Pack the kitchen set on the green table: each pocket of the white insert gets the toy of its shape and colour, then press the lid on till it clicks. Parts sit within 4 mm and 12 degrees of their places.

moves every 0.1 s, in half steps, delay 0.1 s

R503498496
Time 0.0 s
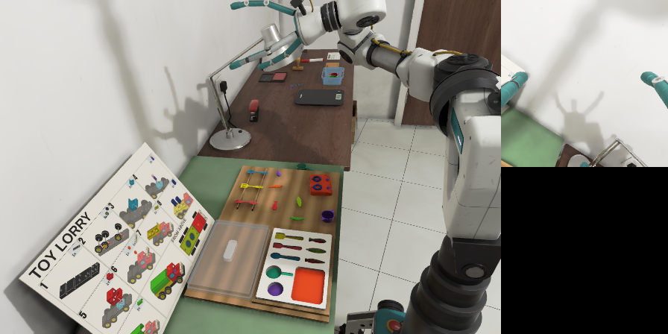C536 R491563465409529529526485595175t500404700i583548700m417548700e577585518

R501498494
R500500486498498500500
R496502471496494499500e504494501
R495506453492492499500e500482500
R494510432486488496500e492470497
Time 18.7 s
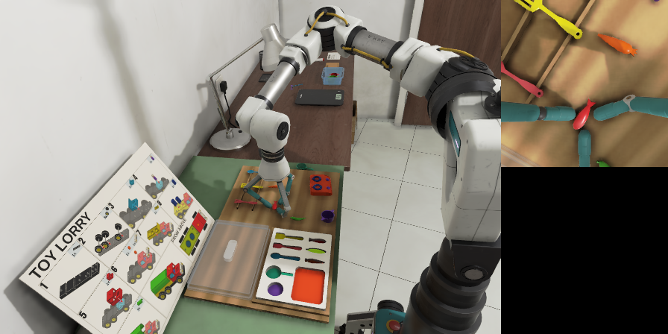C536 R503678436500600500598500483024t500482667i516510667m484509667e550567501

Rt500505500i496498500m504498500
Rt500504500i496498500m504498500
Rt500500501i496498500m500500501
Rt500501499i499499499m501499499
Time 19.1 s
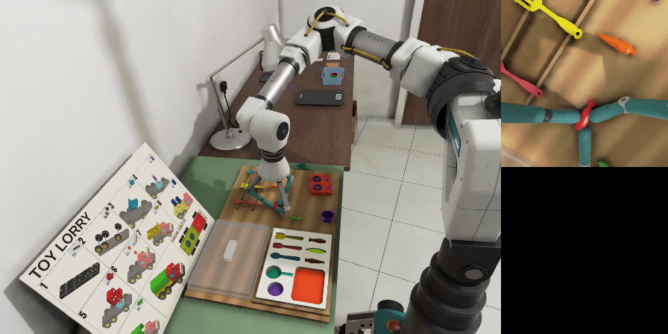C536 R503678436500600500598500483013t500488667i511507667m489507667e550567501

Rt500503498i498498498m503497497
Ri499498498
Ri498498499m503497499
Rt500503499
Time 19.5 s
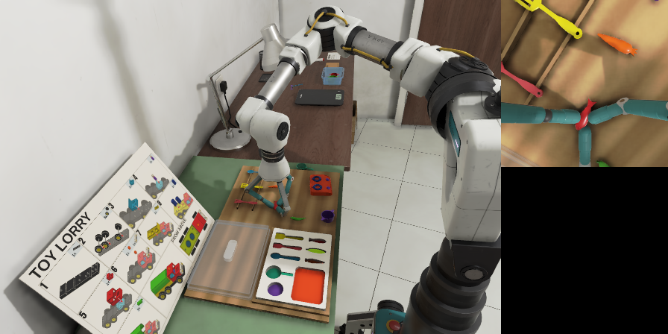C536 R504678436500600500598500483011t500488667i510506666m490507666e550567501

hold
hold
R500486498
R503474496500498502500
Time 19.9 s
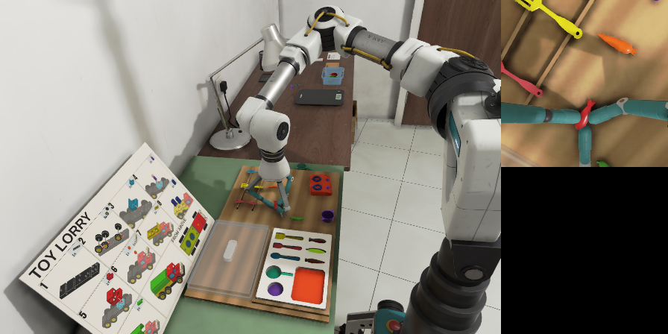C536 R504678436500600500599500483011t500488667i509506667m490507667e550567501

R507456493499492508500e525474512
R514446488499484518500
R524442475499470532500
R536450463502460543500
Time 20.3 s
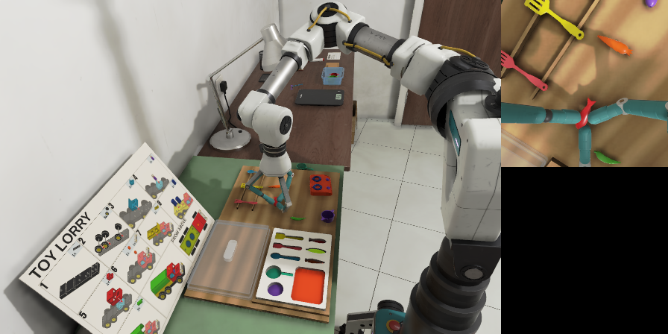C536 R504673435496600499599504486010t500488667i509506667m490506667e553563502

R543458452505448549500i499497499
R549466442511442550500
R552472437516436545500e498468486
R552478431521432535500e472466468
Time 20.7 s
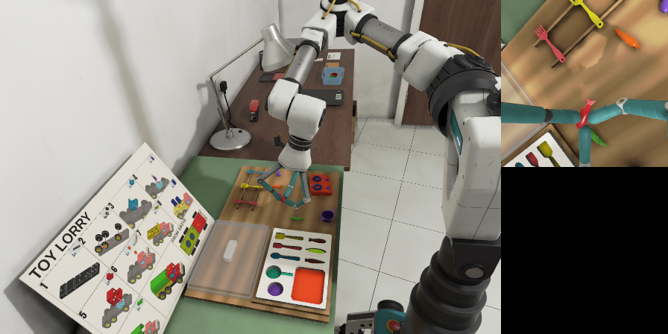C536 R508665429472596498595528512010t500488667i509506667m490506667e559558505

R551486429525430522500e453460449
R549488428529428510500e441458431
R546494430531428494500e440454427
R542496431531428480500e445454421
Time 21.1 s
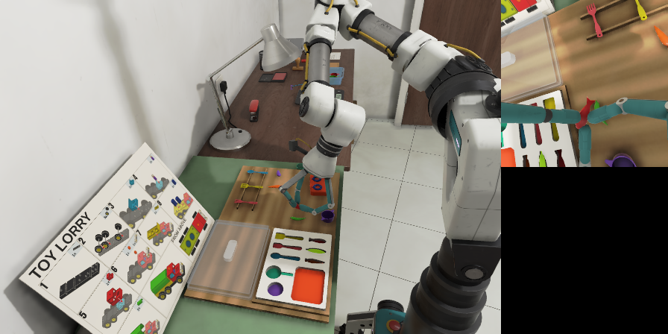C536 R515662418458591495578538550010t500488667i509506667m490506667e552551497

R538500433527432468500
R534504434522438459500
R529508440516446456500
R526512445512454457500
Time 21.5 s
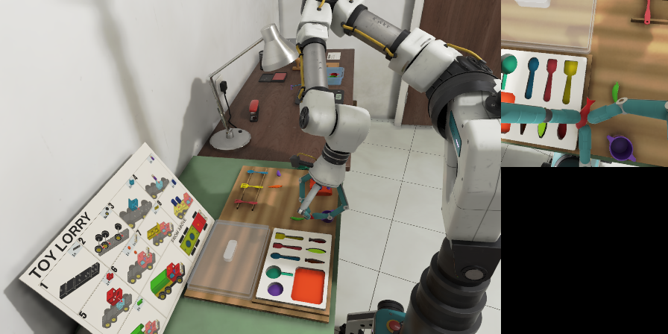C536 R523663407473596497556518581010t500488667i509506667m490506667e542545484

R521516454507462463500
R517520464505470468500i500498499m501497498
R513522478503480478500
R508522487500488488500
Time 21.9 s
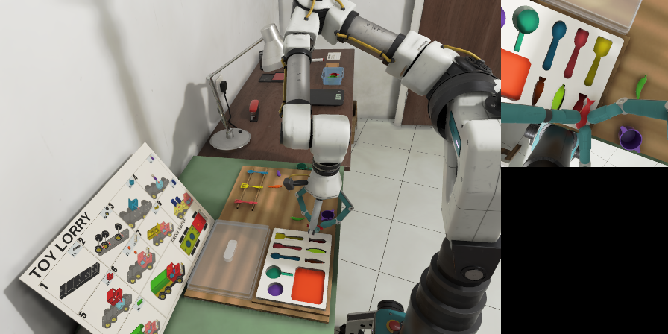C536 R528666400495600500538502592010t500488667i509506667m490506667e535549477

R505516493
hold
hold
hold
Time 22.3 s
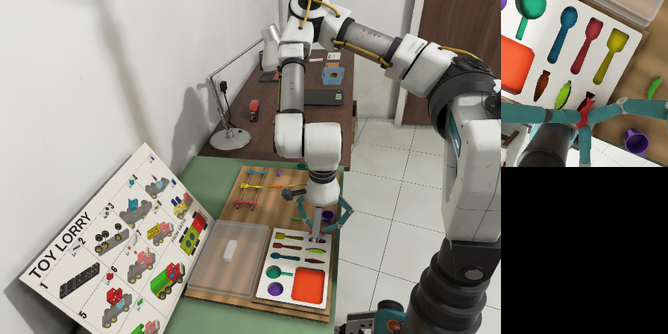C536 R529669399500600499534501594010t500488667i510506667m490506667e533552476

R500498498502500500500
hold
hold
hold
R502510498500504500500
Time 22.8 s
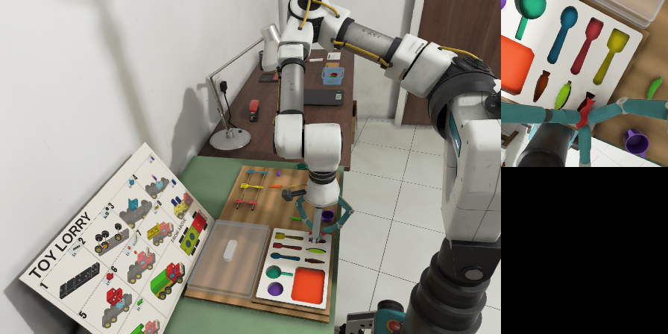C536 R529669399500600500534500594010t500488667i510506667m490506667e532552476

R503522496500508500500
R503530496e489514492
R501528496
R500520498
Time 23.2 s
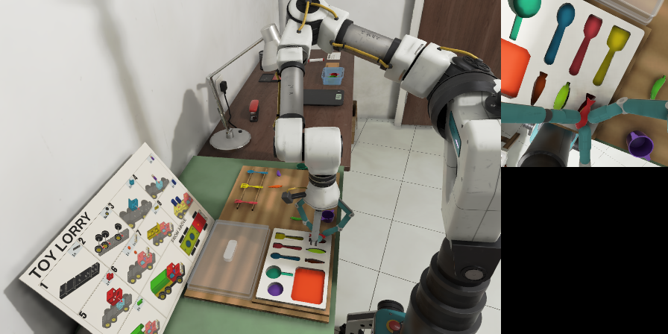C536 R529672399500600500536500593010t500488667i510506667m490506667e531554475

R502510498
hold
hold
hold
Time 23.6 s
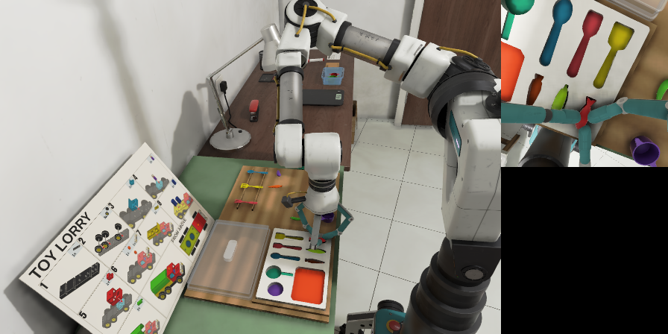C536 R529674399500600500537500593010t500488667i510506667m490506667e530555474

hold
Rt500502499m501498499
Rt500501500i500499500m500499500
Rt500499500i501500500m499500500
Ri501501500m499501500
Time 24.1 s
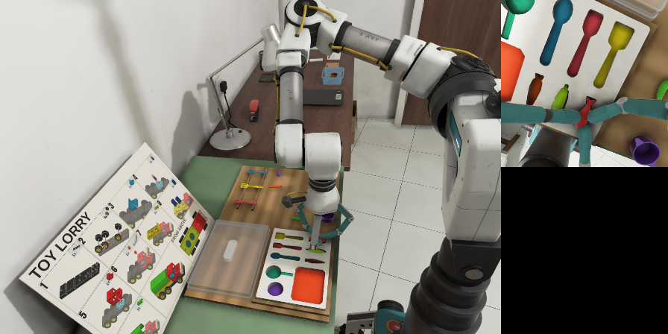C536 R529674399500600500537500593011t500488667i510506667m490506667e530555474

Rt500498500i502501500m498501500
Rt500497500i503502500m498501500
Rt500496500i504502500m497502500
Ri503502500m497501500
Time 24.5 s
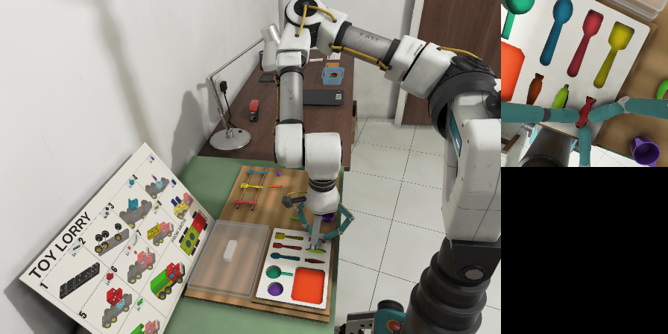C536 R529674399500600500537500593016t500485667i512507667m488508667e530555474

Rm498501500
hold
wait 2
R500484498t500494500i505503500m495502500
R500468500502502502500
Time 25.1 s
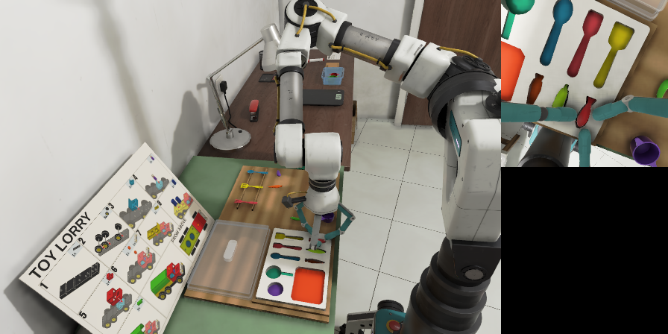C536 R529674399500600500537500593022t500483667i515509667m485509667e530555474

R495450509500508512500m497502500
R488440525500518526500
R476440543498530542500
R465446558496538554500
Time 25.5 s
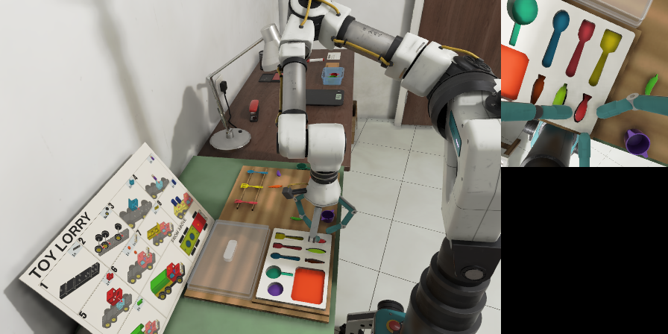C536 R528668400495600500540502592033t500477667i520512667m481511667e534550476

R458458569491544559500
R453466576487548559500
R446474581480552556500
R441480584475556549500e566528586
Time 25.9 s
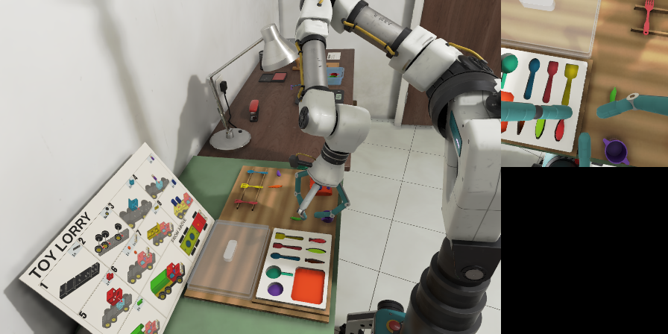C536 R519660411465594501557520580033t500477667i520512667m481511667e544541483

R436484592468560538500e585544599
R432486595464564525500e598548603
R425488596462564509500
R423492598463564493500
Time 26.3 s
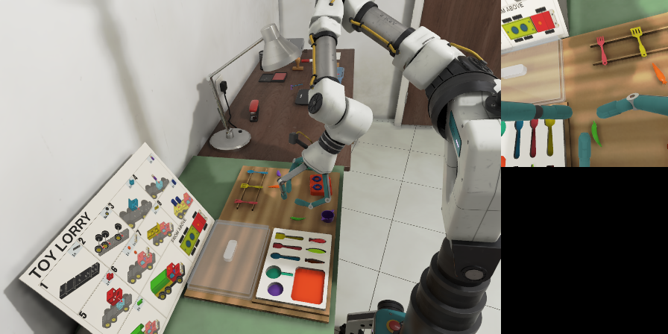C536 R508657425445584501571546553033t500477667i520512667m481511667e556546498

R420494595465562477500e580544564
R420496592469558463500e550548546
R421500588472556454500
R424502582477552446500
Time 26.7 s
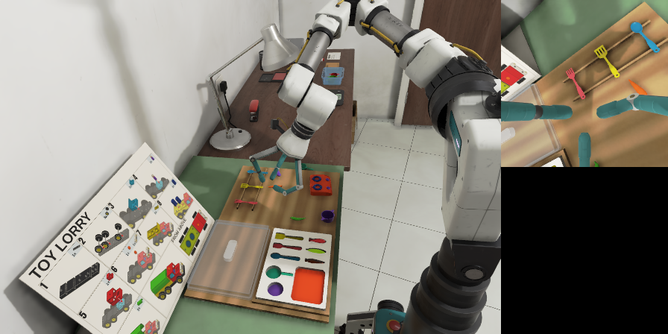C536 R496657441454589503588545516033t500477667i520512667m481511667e569553509

R429506575483546447500
R434510565487538450500
R446516555492532456500
R455520544495526465500
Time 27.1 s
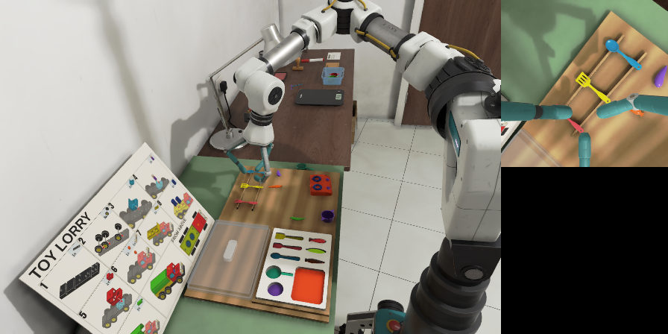C536 R486659455482598502598518487033t500477667i520512667m481511667e563558507

R471522530497518475500
R484522516
R495516507
hold
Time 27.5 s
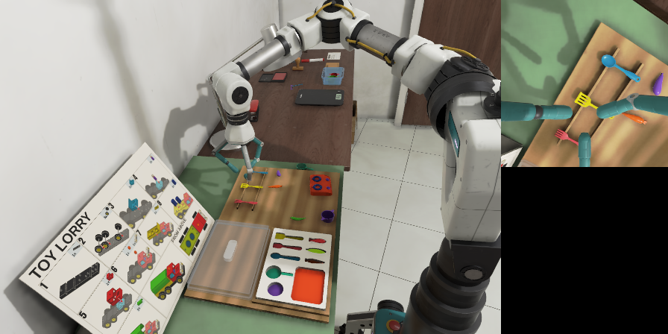C536 R481663461499600500597501475033t500477667i520512667m481511667e555562503

hold
hold
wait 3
R502496498
hold
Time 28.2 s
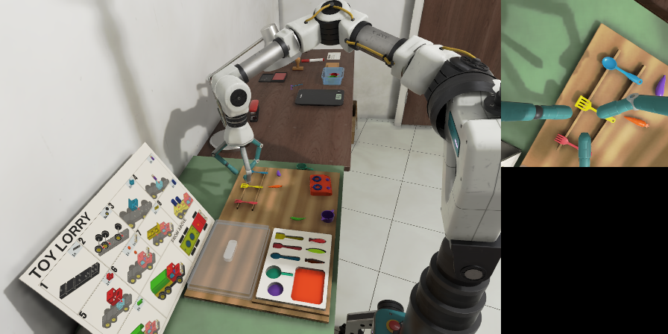C536 R481664461500600500597500475033t500477667i520512667m481511667e554563503

hold
R503508496
R503520496
R503534496500502498500
R502542498
R502544498e488520496
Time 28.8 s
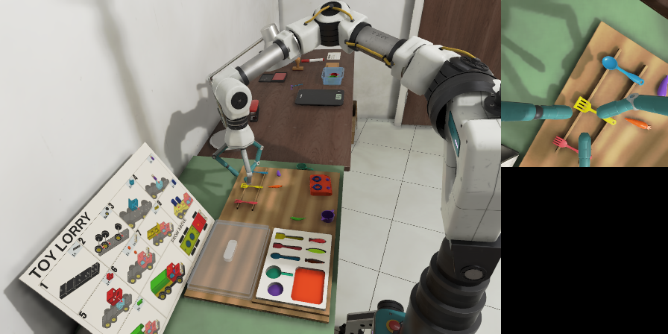C536 R481667461500600500597500475033t500477667i520512667m481511667e554564503

R502542498
R501530496
R503524496
hold
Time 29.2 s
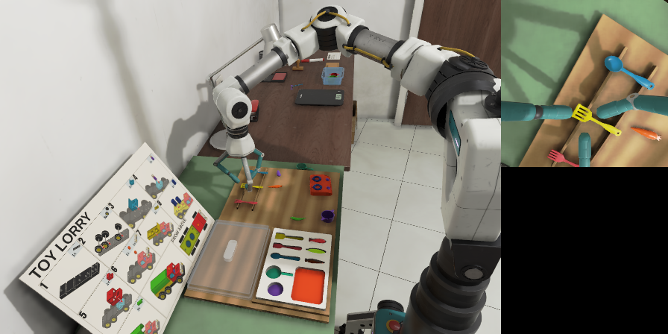C536 R481674461501600500597500474033t500477667i520512667m481511667e552567503

hold
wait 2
R500498498
R500500498500500502500
hold
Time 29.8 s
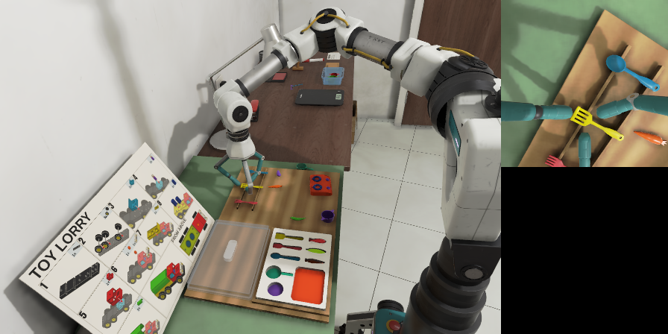C536 R481676461500600500597500474033t500477667i520512667m481511667e552568503

hold
hold
Rt500502500i498499500m502499500
Rt500504500i496498500m504497500
Rt500504500i496498500
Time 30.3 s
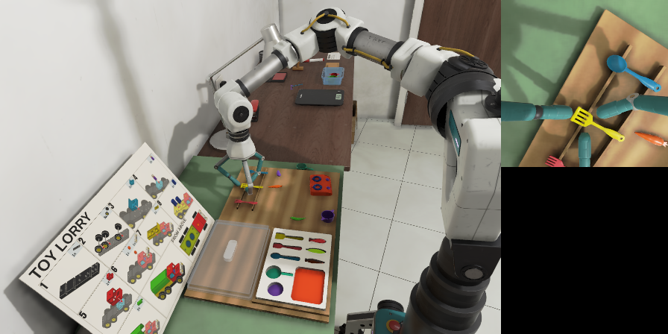C536 R481676461500600500597500474032t500477667i520512667m481511667e552568503

Rt500504500i496498500m504498500
Rt500504500i496497500m504498500
Rt500504500i496497500m504498500
Rt500504500i496498500m504498500
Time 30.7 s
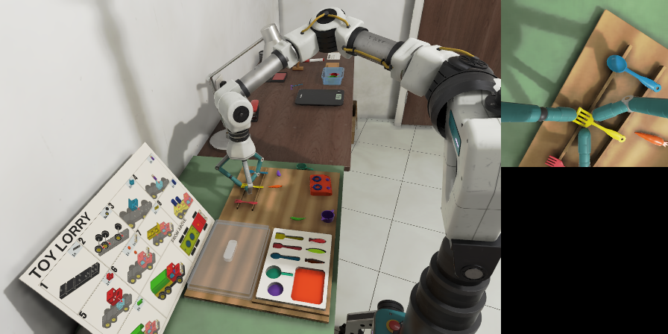C536 R481676461500600500597500474020t500483667i514508667m486508667e552568503

Rt500501500i499499499m501499499
Rt500501499i497498498m503498498
hold
hold
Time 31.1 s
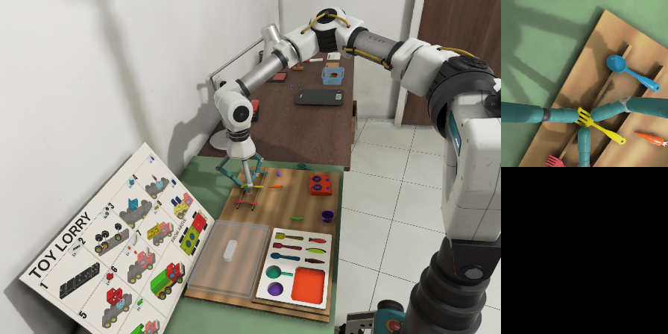C536 R481676461500600500597500474017t500485667i514507667m487507667e552568503

hold
R500486498
R502474498502500502500
R505456491503500510500
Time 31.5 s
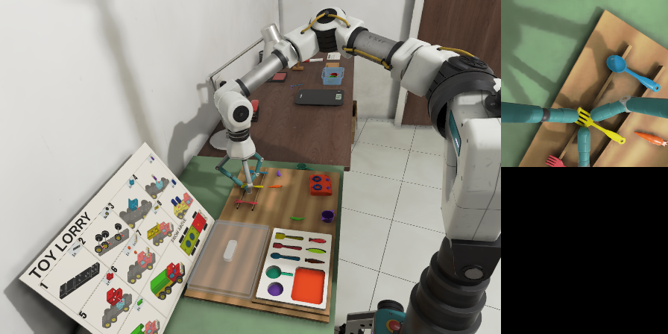C536 R481675461500600500597500474017t500485667i514507667m487507667e552568503

R515446480503500521500
R526446461502500539500
R537452441504498555500
R548462422504498567500e571486539
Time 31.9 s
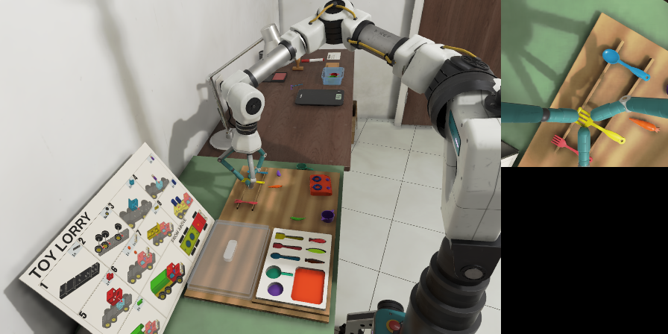C536 R482668458486599502596514474017t500485667i514507667m487507667e557563505

R554470405504498571500e552500530
R559478385502498567500
R561482371500498555500
R558484361498498526500e422500450
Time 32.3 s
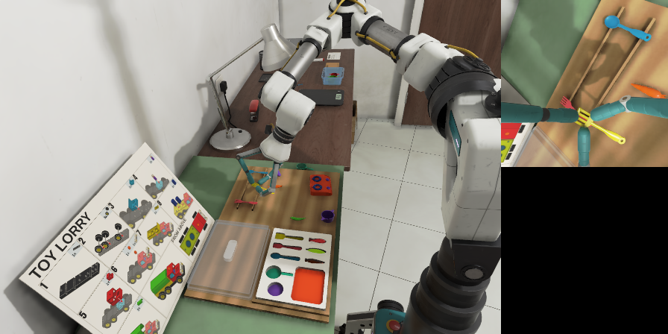C536 R489663444451587504584549476017t500485667i514507667m487507667e566561510

R553488360498500498500e397488429
R545496369499500467500e395478416
R539502380499500449500
R533510396500500441500
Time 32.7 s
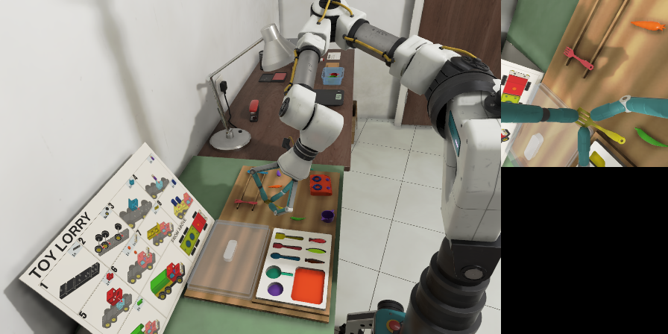C536 R497662422452588503585547476017t500485667i514507667m487507667e551560499

R525514411498500443500
R518518428499500451500
R516520444498500459500
R512522461498500473500
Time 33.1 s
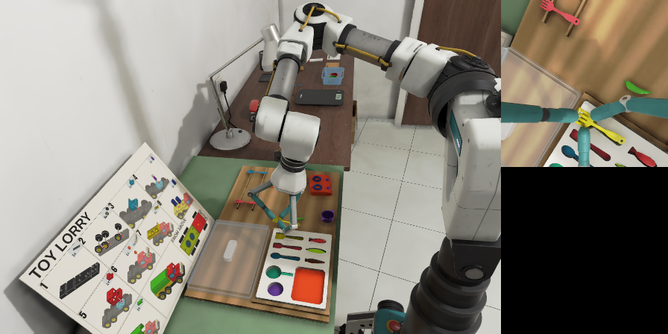C536 R503665408480598504595520476017t500485667i514507667m487507667e538561487

R507522479498500484500
R503516490
hold
hold
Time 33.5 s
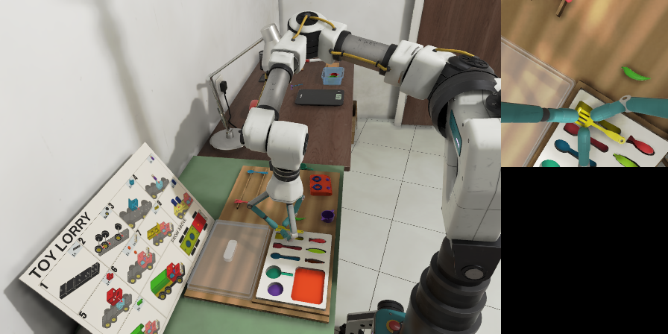C536 R504668405490599503596511476017t500485667i514507667m487507667e533565483

hold
hold
R501510496
R501522494
R499528494
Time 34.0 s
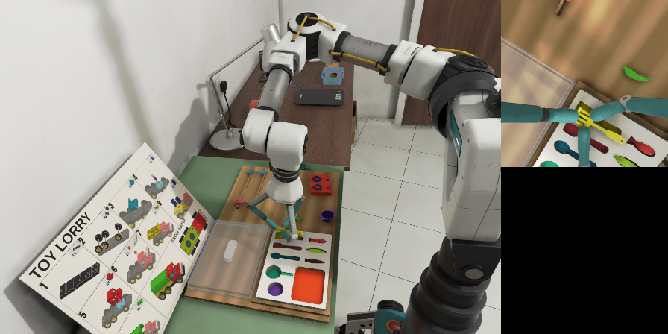C536 R504669405490599503596510476017t500485667i514507667m487507667e533565483

R499526496
R501518496
Re498500498
R500502498500500500500
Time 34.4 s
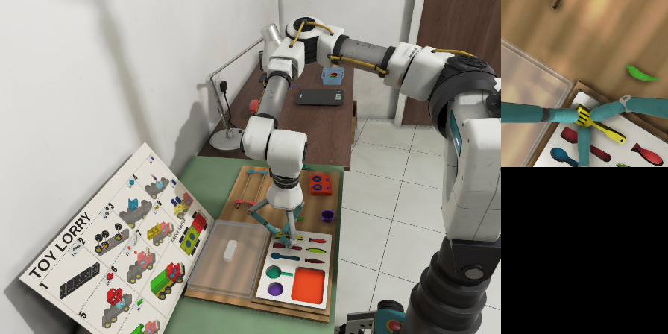C536 R504674404490599503596510476017t500485667i514507667m487507667e532568482

hold
hold
hold
hold
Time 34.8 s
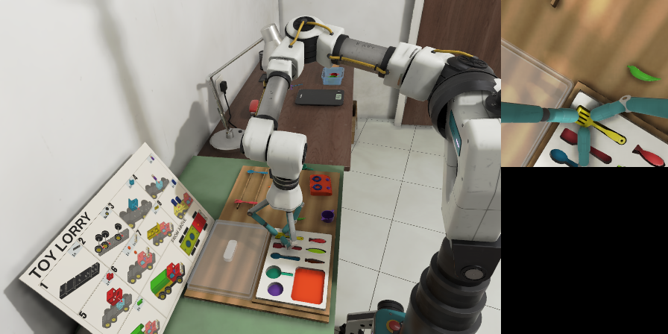C536 R504674404490599503596510476017t500485667i514507667m487507667e532567481

Ri498499499m503500499
Rt500501500i499500500m501500500
Rt500499500i501500500m499500500
Rt500498500i501501500m498500500
Rt500497500i502501500m498501500
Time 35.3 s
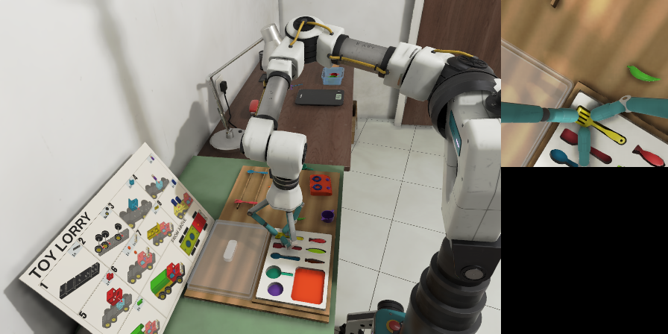C536 R504674405490599503596510476018t500485667i514507667m487507668e532567481

Ri502502500m497502500
Rt500498501m498502500
hold
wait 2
R503484496t500496500i504502500m497502500
